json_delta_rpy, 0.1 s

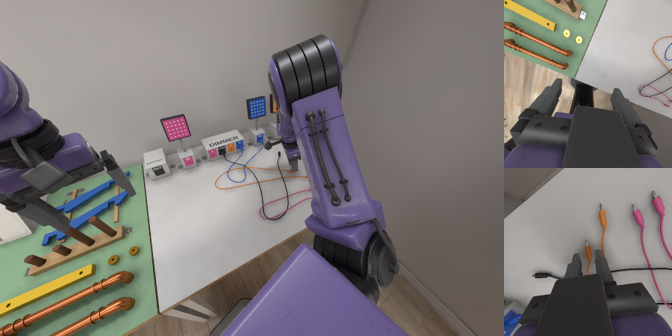R 375 -540 863, -15 -21 -97, -81 59 0, 28. L 422 41 1118, 0 0 -100, 0 -100 0, 94. Base. Head -42 46. Camera 110 -54 1381, 52 -47 -71, -67 -74 0

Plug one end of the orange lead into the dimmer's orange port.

{"right": {"position": {"x": 0.1, "y": -0.1, "z": -5.7}}}
